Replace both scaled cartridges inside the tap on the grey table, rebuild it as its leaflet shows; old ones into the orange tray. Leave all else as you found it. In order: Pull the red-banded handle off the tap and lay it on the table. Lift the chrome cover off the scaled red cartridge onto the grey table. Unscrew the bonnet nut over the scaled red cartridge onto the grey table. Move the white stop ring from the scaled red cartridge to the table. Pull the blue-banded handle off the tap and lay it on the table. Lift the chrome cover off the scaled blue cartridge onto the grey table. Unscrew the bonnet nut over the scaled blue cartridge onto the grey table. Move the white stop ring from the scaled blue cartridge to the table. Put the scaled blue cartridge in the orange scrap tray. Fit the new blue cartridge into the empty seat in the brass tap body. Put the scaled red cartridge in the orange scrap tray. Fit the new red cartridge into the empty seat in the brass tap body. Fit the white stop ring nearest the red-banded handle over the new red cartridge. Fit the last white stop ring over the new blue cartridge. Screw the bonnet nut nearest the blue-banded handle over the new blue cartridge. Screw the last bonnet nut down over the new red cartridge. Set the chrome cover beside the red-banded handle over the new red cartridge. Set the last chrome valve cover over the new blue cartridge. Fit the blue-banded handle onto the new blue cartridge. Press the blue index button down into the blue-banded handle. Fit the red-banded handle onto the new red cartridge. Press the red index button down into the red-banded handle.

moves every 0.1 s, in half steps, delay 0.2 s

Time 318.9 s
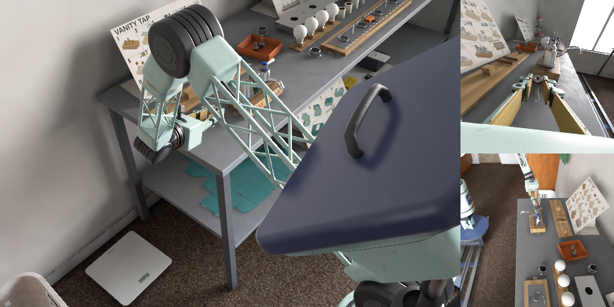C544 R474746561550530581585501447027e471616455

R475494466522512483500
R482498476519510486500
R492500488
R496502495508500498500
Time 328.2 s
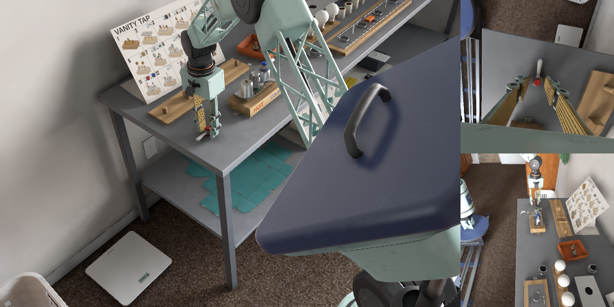C544 R468754551500600500422500563044e512596469

hold
hold
hold
hold
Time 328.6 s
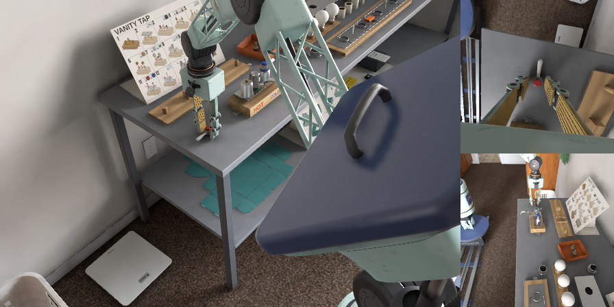C544 R468755550500600500422500563043e512597469

hold
hold
R500500500500500500494
hold
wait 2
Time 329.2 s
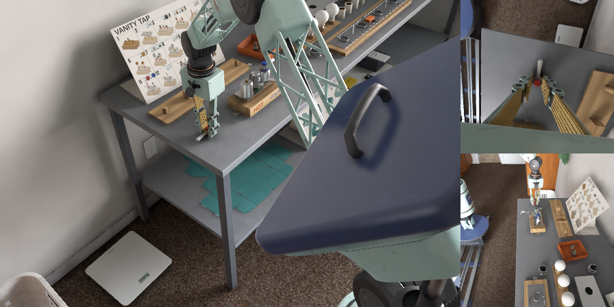C544 R468755550500600500422500563027e512597469

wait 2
R504480505
R509458510500502500500
R521438521
R530436533500502500500
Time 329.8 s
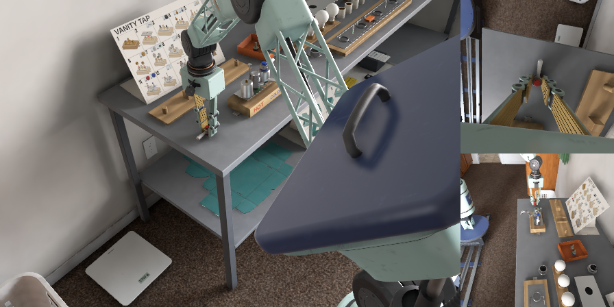C544 R468752551500600500422500563027e513596469

R542436542498504499500
R546440549
R549448552500504500500
R551450554
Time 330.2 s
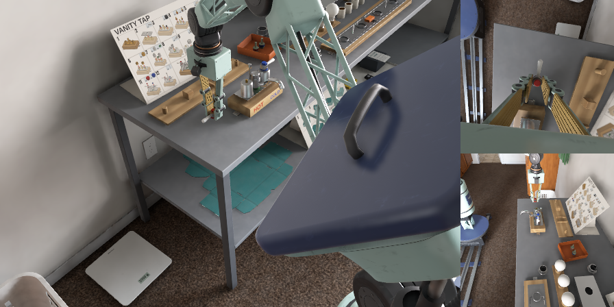C544 R475739558500600500423500564027e518592468

R551452554502502499500
R552456556501504498500
R552462558
R552470556
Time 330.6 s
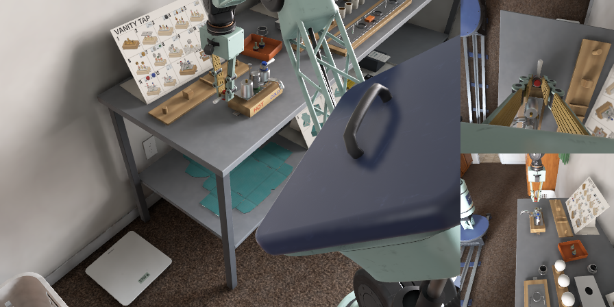C544 R486728570499600499425500566027e526592471

R543482546502502499500
R530492531
R513498517502502499500
hold
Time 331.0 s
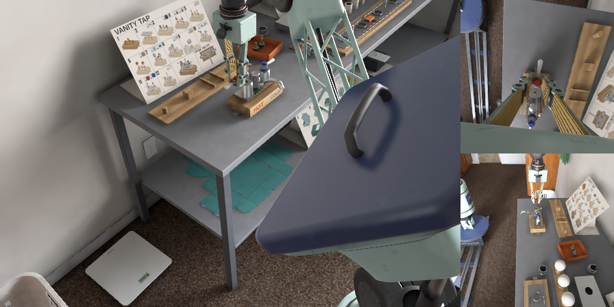C544 R496722580499600499426500567027e531595476

hold
hold
R509500508
R518502520
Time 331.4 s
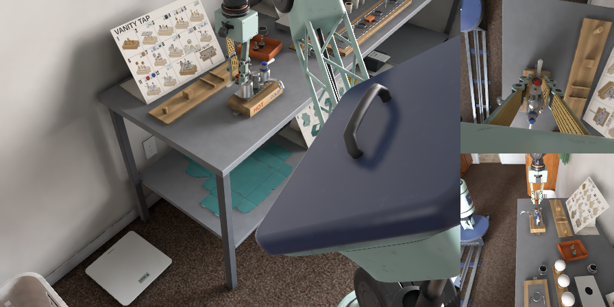C544 R497722581500600500426500568027e532596477

R528504531
R531504535
R525500528
R516500518
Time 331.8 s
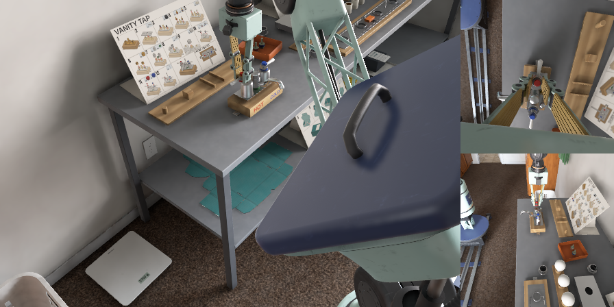C544 R501723586500600499426500568027e534598480

R509502508
R503500503
hold
hold
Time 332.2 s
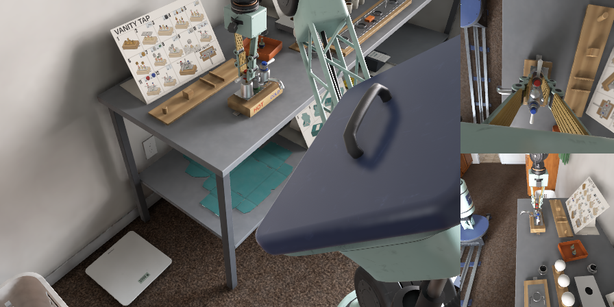C544 R504723589500600500426500568027e536601482

hold
R500502500
R500506500
R500510500
R500510500
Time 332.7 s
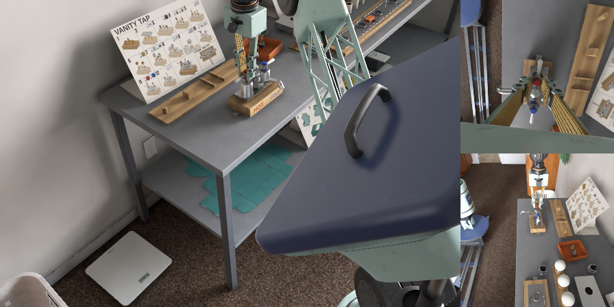C544 R504723589500600500426500568027e536601482

R500510500
R500510500
R500514500
R501518502
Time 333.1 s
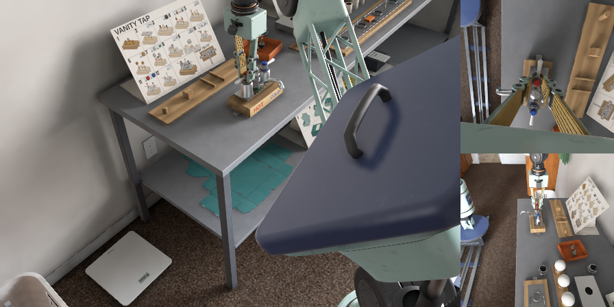C544 R504725589500600500426500568027e535601483

R501514502
R500500500
hold
hold
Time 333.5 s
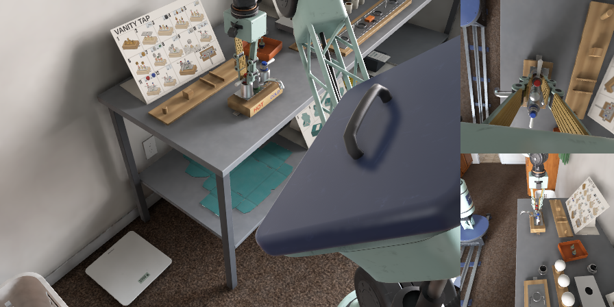C544 R504727589500600500426500568027e535602483

hold
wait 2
R501500502500500500515
hold
hold
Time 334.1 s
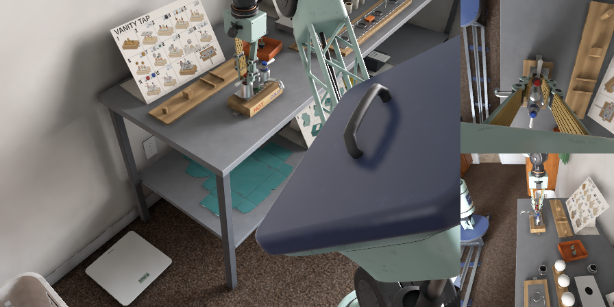C544 R504727589500600500426500568027e535602483

hold
hold
hold
hold
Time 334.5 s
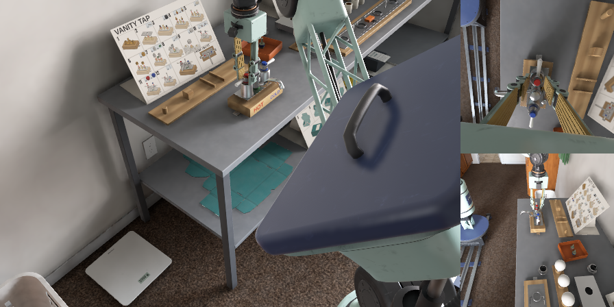C544 R504727589500600500426500568042e535602483

R500486500
R500468500
R502458499
R500462500
R500476500
hold
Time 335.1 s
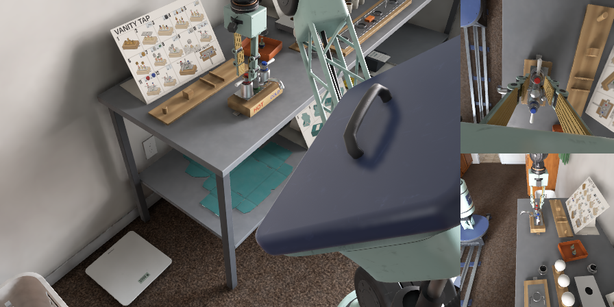C544 R504722589500600500426500568042e536600482

R501500502
R501502502500500500460
R500500500500500500460
R500500500500500500460
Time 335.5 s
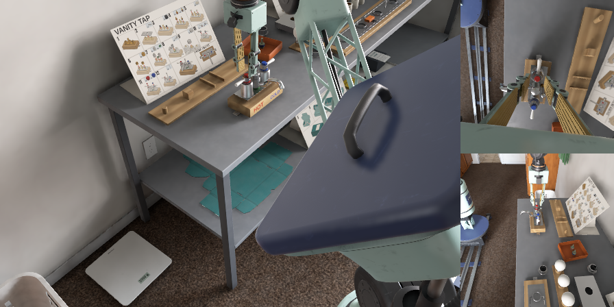C544 R504718589500600500426500568042e536599481

hold
hold
hold
R500500500500500500463
hold
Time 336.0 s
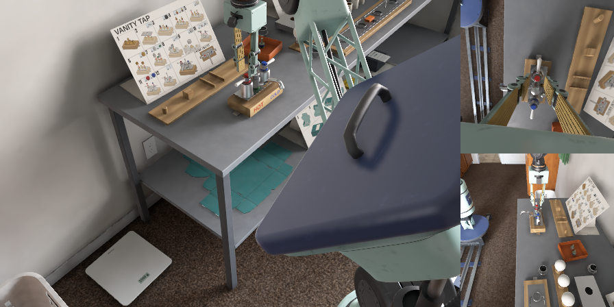C544 R504718590500600500426500568037e536599481

hold
hold
hold
R500506500
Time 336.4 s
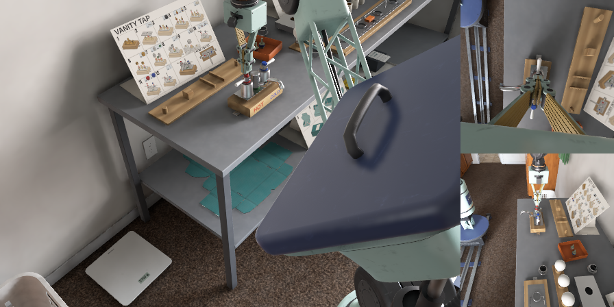C544 R504718590500600500426500568000e536599481

R500514500
R500520500
R500520500
R500518500
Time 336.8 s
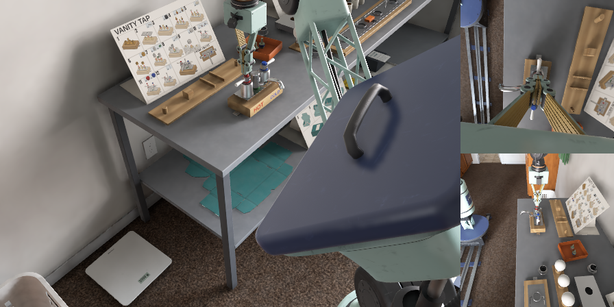C544 R504720590500600500426500568000e536600482

R499526498
R499528498
hold
R500526500
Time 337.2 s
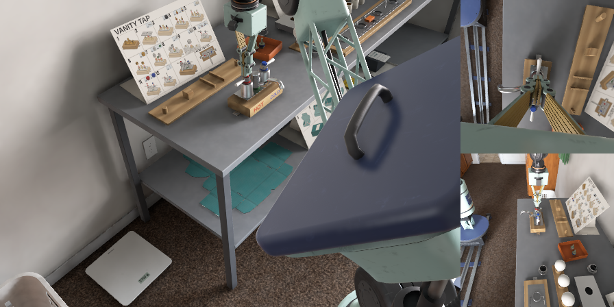C544 R504721589500600500426500568000e536600482

hold
hold
R500512500
R500490500499500498540
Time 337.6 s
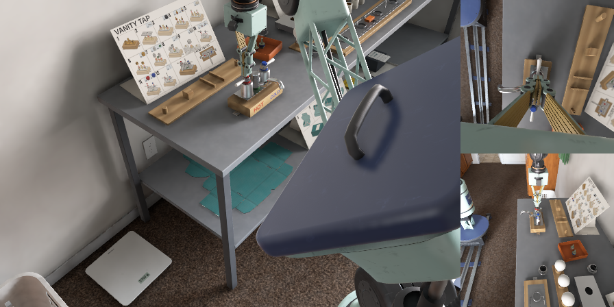C544 R504721589500600500426500568000e536600482

R500456500500500500540
R499416498500500500540
R502396499500500500540
R498400501500500500540
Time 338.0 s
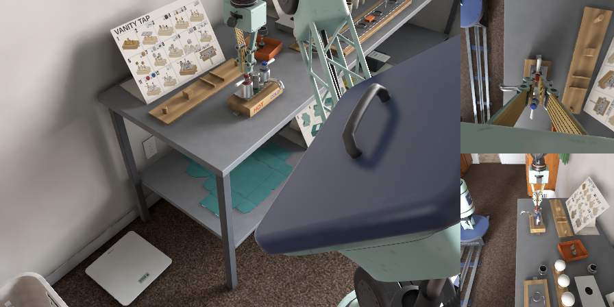C544 R504716589500600500426500568018e536599481

R500420500498500501540
R500444500498500501540
R501472502498500499540
R500488500499500498540
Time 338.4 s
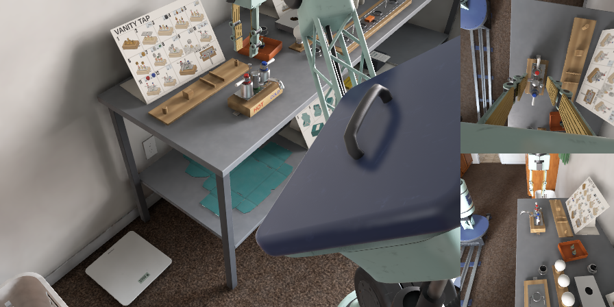C544 R504696589500600500426500568070e537594477

R498500501500500500500
hold
hold
hold
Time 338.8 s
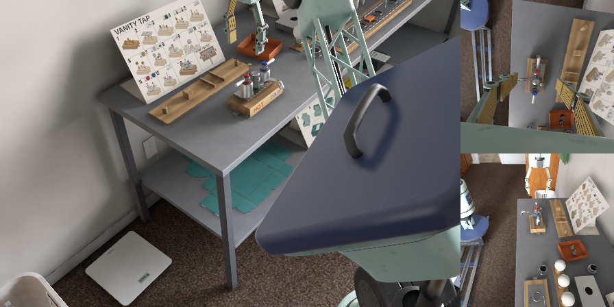C544 R504694589500600500426500568110e537594477

hold
hold
hold
hold
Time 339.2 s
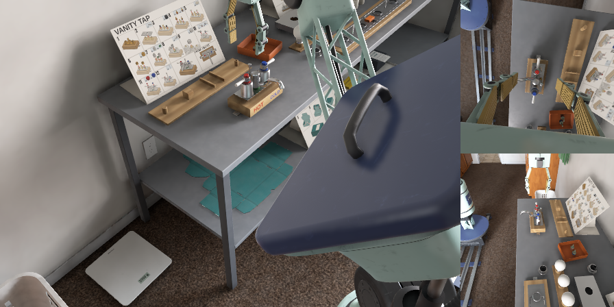C544 R504694589500600500426500568110e537594477

hold
hold
hold
hold
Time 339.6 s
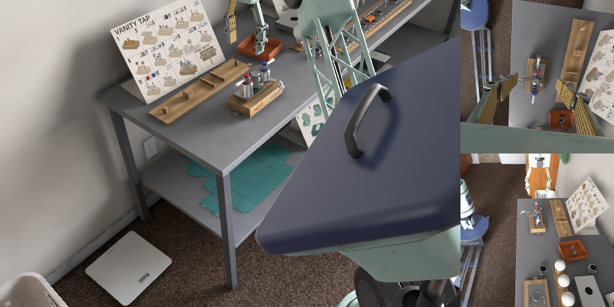C544 R504694589500600500426500568110e537594477

done
